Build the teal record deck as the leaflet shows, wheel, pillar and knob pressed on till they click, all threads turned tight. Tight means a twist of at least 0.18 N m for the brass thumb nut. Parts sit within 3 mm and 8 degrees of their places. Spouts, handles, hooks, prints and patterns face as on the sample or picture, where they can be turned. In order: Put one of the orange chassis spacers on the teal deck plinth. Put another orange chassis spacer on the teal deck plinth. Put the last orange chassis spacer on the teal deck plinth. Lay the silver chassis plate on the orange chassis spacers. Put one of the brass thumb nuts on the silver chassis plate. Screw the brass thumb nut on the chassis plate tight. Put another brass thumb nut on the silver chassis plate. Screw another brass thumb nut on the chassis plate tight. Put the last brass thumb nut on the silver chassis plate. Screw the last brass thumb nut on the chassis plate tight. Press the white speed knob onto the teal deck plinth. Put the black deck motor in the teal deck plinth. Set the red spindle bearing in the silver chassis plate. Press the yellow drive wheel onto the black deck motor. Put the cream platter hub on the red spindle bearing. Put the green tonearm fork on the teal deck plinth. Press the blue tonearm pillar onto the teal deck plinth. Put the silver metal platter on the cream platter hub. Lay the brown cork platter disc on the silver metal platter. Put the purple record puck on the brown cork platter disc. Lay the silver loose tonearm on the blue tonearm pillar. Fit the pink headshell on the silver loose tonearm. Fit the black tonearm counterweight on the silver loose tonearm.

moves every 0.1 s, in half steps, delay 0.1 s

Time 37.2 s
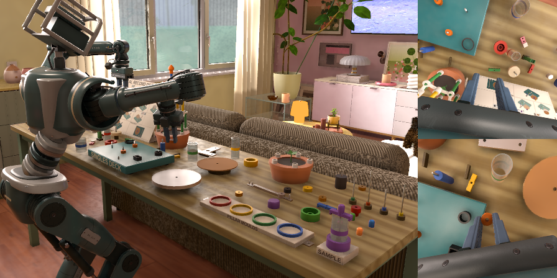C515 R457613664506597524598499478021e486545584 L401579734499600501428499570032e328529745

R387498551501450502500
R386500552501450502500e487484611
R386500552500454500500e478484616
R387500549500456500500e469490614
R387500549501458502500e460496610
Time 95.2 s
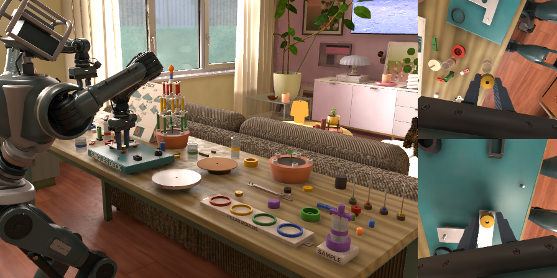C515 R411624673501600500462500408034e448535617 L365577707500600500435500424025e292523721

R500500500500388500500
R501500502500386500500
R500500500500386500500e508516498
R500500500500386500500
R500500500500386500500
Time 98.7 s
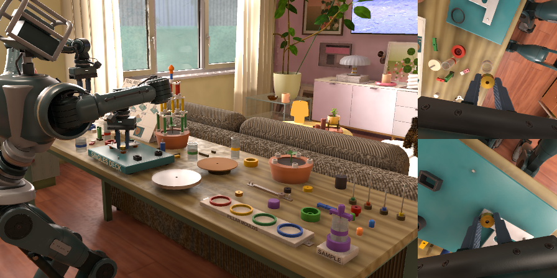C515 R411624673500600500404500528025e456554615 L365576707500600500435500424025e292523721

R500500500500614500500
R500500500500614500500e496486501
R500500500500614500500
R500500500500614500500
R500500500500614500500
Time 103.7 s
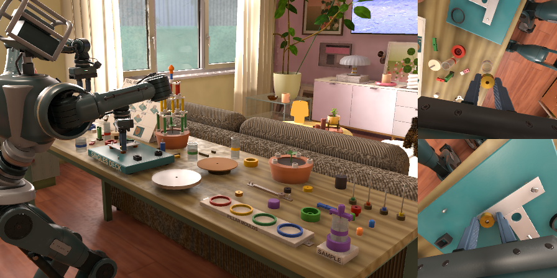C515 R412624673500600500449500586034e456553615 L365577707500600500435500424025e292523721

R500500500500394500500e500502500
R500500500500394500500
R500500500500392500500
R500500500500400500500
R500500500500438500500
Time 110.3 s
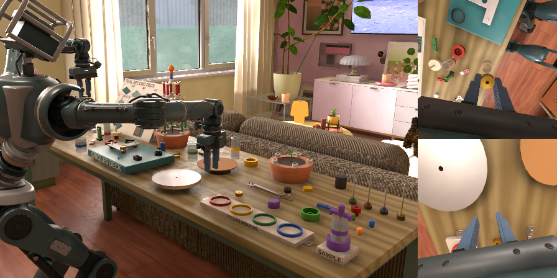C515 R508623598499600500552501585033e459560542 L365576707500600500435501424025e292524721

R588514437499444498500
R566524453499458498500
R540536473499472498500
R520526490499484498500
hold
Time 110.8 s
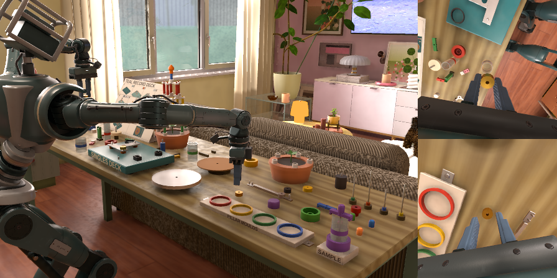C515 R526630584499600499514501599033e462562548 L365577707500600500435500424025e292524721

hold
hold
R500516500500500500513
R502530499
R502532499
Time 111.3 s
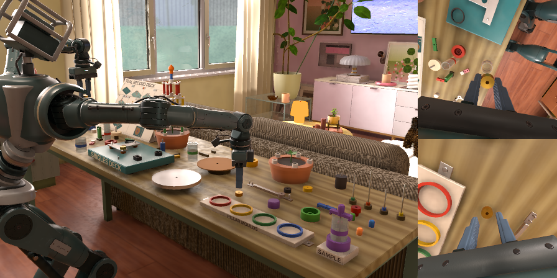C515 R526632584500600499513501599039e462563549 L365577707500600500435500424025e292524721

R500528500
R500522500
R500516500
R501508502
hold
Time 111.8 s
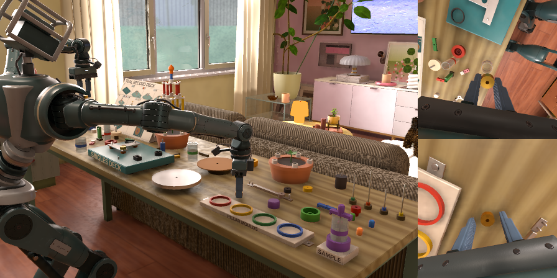C515 R526639584500600499512501599046e463564550 L365577707500600500435500424025e292524721

R500500500
hold
R499500498500500500476
hold
hold
hold
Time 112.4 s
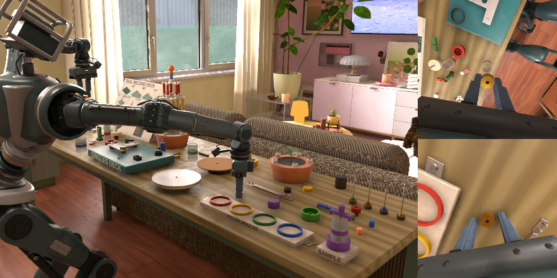C515 R526639584500600499512501599032e462564550 L365577707500600500435500424025e292524721

hold
hold
hold
R500500500500500500496
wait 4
R492476508500498500500
R479454522500492500500
R456450545500486500500
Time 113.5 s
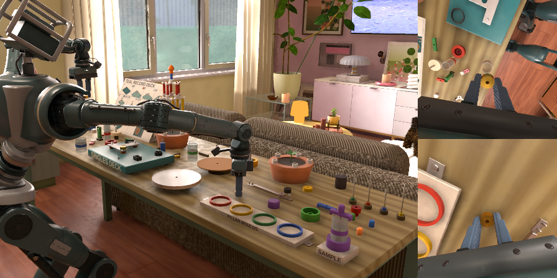C515 R525635586500600499511500599025e462563548 L365577707500600500435500424025e292523721

R437458565500482500500
R424466579500478500500e496480495
R417470585501474502500
R416472587501470502500
R416472589501468502500
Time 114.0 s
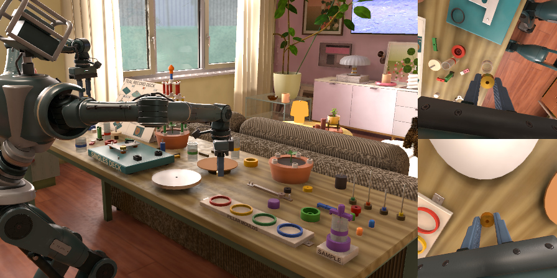C515 R506625605501600499490501600025e461558547 L365577707500600500435500424025e292523721

R416472589501468502500
R416472589501466502500e512478544
R414474588500466500500e512474553
R414476588500466500500e511478557
R414480588501464502500e510478568
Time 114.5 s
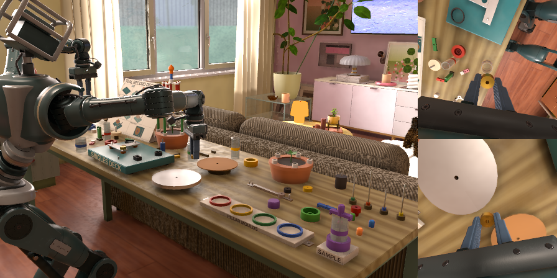C515 R483617630501600499459501591025e464553560 L365576707500600500435500424025e292523721

R414484588501464502500e508480575
R416488589500464500500e504480582
R414492590500464500500e499484589
R414496590501466502500e494490593
R414498590502466501500e487492597
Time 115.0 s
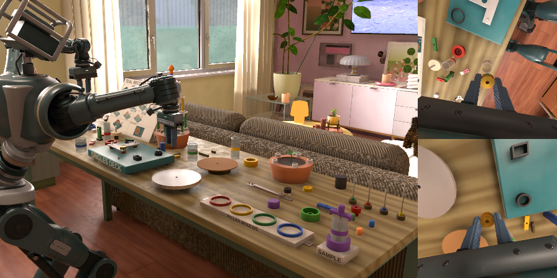C515 R459614655501600499430501572025e465548584 L365576707500600500435500424025e292523721

R414500590502466499500e479492599
R414498590500468500500e471496601
R414500588501470502500e463500601
R414500588502474501500
R419502584502476499500
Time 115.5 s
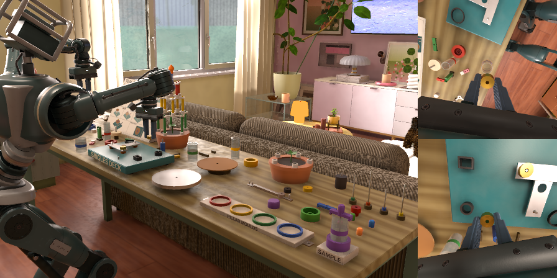C515 R435614680500600499412500547025e456547613 L365577707500600500435500424025e292523721

R427506576500480500500
R446520554500484500500
R467532532502490499500
R488524516502496499500
hold
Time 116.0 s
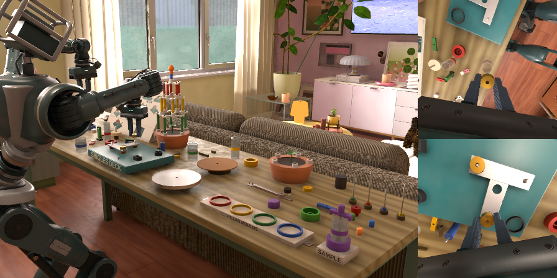C515 R420619696501600499406501533025e447552627 L365577707500600500435500424025e292523721

hold
hold
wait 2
R500504500
R502508499
R502510499
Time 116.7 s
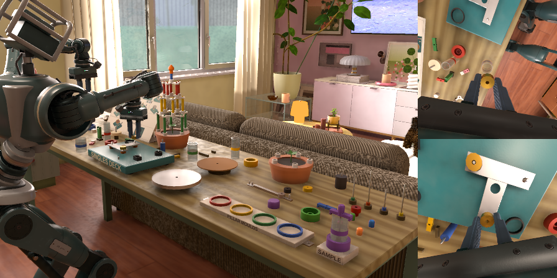C515 R420620696501600500406501533025e447552627 L365577707500600500435500424025e292524721

R501510502
R501510502
R500510500
R499510498
R500512500
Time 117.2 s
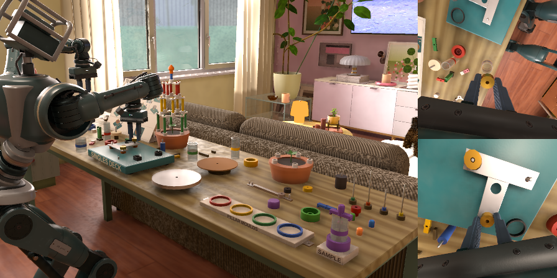C515 R420622696501600500406501533025e447554628 L365576707500600500435500424025e292524721

R500510500
R500508500
hold
R500500500
hold
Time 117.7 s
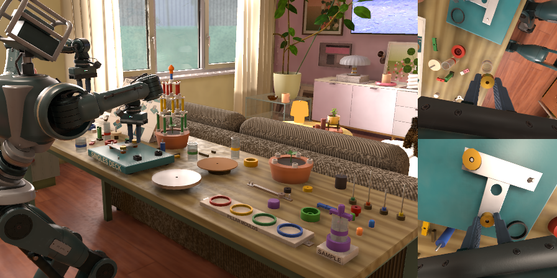C515 R420624696501600499406501533025e447554628 L365577707500600500435500424025e292523721

hold
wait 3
R500500500500512500500
R500500500500532500500
R500500500500564500500
R500500500500592500500
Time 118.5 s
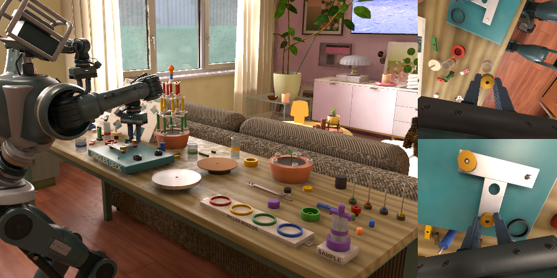C515 R420624696500600499413501550025e447554628 L365577707500600500435500424025e292523721

R500500500500604500500
R500500500500608500500
R500500500500608500500e494482502
R501500502500608500500
R501500502500608500500
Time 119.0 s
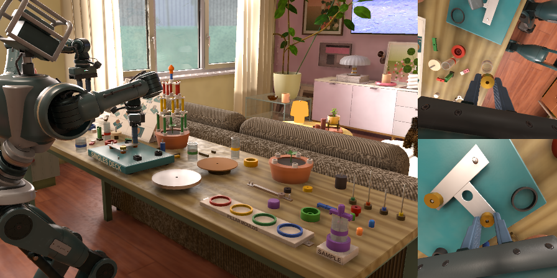C515 R420624696500600499495501600025e446550628 L365576707500600500435500424025e292523721

R501500502502608499500
R501500502502608499500
R501500502500608500500e490480503
R501500502500608500500
R501500504499608498500
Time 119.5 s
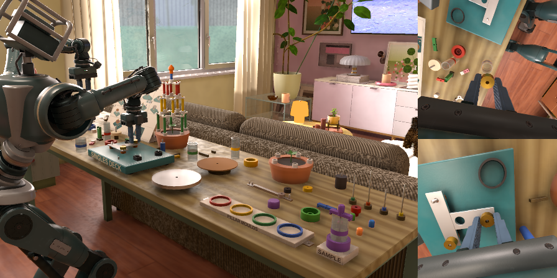C515 R420624696500600500583500556025e444546628 L365577707500600500435500424025e292524721

R501500504499608498500
R501500504502610499500
R501500504502610499500
R501500504501608498500e483474505
R501500504501608498500
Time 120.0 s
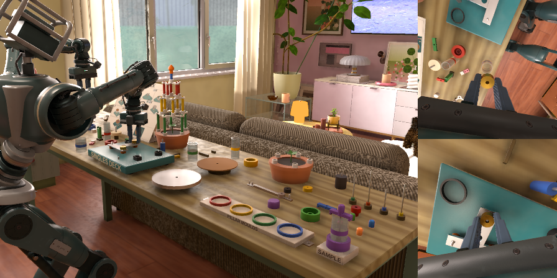C515 R420624696500600500590500457025e441541629 L365576707500600500435501424025e292523721

R501500504502608499500
R503500503500608500500
R503500503500608500500
R502500501499608498500e473474507
R502500501499608498500e483484505
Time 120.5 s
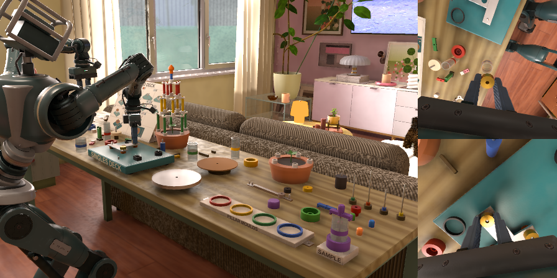C515 R419624696500600500509500400025e436535631 L365577707500600500435500424025e292524721

R502500501499608498500
R502500501500608500500
R501500502500608500500
R502500501499602498500
R502500501499562498500
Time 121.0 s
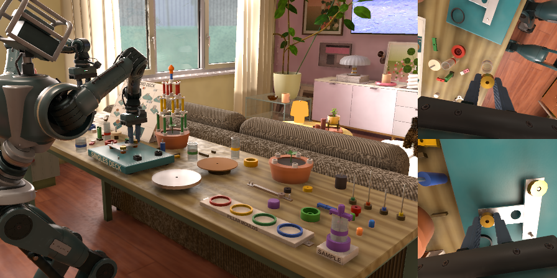C515 R419624696500600500420500441025e430530633 L365576707500600500435500424025e292523721

R501500502500520500500
hold
hold
R502500501500486500510
R502500501500468500509
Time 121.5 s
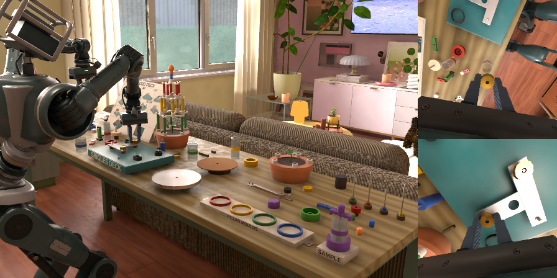C515 R419624696500600500411500455025e430530633 L365576707500600500435500424025e292524721

R502500499500434500500
R499502498500404500500
R500500500500392500500
R500500500501392502500
R500500500500392500500
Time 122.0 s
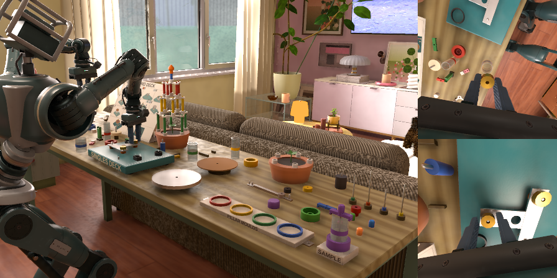C515 R420624696501600500467500406034e436535631 L365577707500600500435500424025e292524721

R500500500500390500500
R500500500500390500500
R500500500500390500500
R500500500500390500500
R500500500500392500500
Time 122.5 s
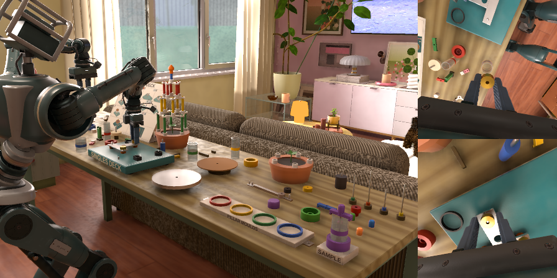C515 R420624696501600500566499425034e441542629 L365576707500600500435500424025e292524721

R500500500500392500500
R500502500500390500500
R500502500500390500500e508514498
R500500500500390500500
R500500500500390500500
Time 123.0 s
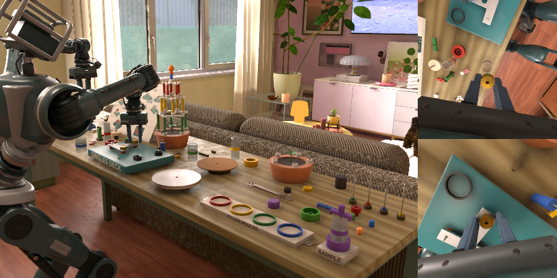C515 R420624696501600500598499519034e444547629 L365577707500600500435500424025e292524721

R500500500500390500500
R500500500500392500500
R500500500500392500500
R500500500500390500500e504510499
R498500501498390501500
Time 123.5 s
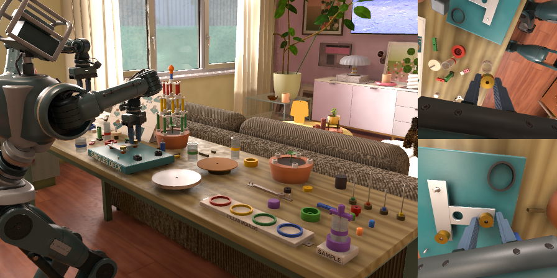C515 R420624696501600501533499594034e446551628 L365577707500600500435500424025e292524721

R500500500500390500500
R500500500500390500500
R500500500500390500500
R500502500500390500500e502506499
R500500500500390500500
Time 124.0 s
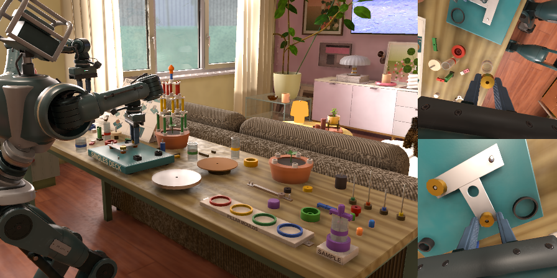C515 R420624696500600500434500575034e447555627 L365576707500600500435500424025e292523721

R500500500500390500500
R500500500500392500500
R500500500500398500500
R500500500499436498500
hold
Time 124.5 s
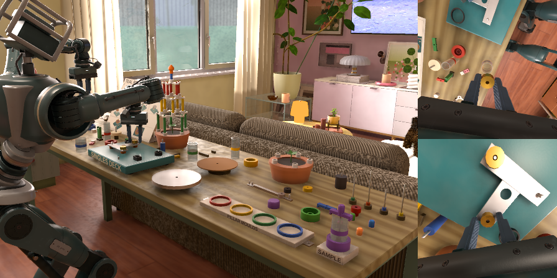C515 R420624696500600500401500487034e448557627 L365577707500600500435500424025e292523721

R500500500500498500500
hold
R500500500500502500489
R498500501500514500500
R498500501500532500500
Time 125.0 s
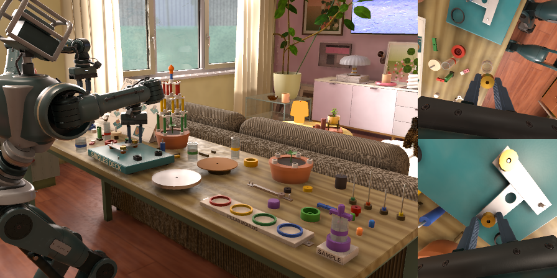C515 R420624696500600500401500485029e448557627 L365577707500600500435500424025e292523721

R500500500500564500500
R500500500500592500500e498484499
R500500500500604500497
R500500500500608500500
R500500500500608500500
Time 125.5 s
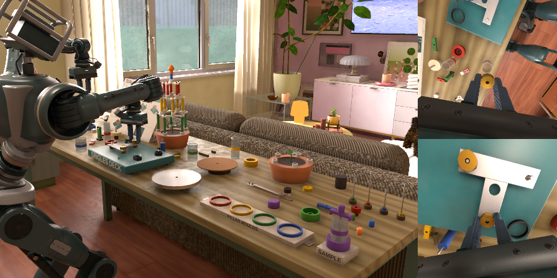C515 R420624696500600500418500557025e447555628 L365577707500600500435500424025e292523721

R500500500500608500500
R500500500500608500500
R498500501500608500500
R499500502500608500500e492480502
R499500502500608500500
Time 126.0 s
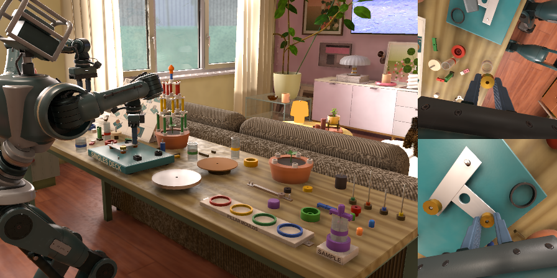C515 R420624696500600500507500600025e446551628 L365576707500600500435500424025e292523721

R499500502502608499500
R499500502502608499500
R499500502500608500500
R501500502500608500500
R501500504502608499500
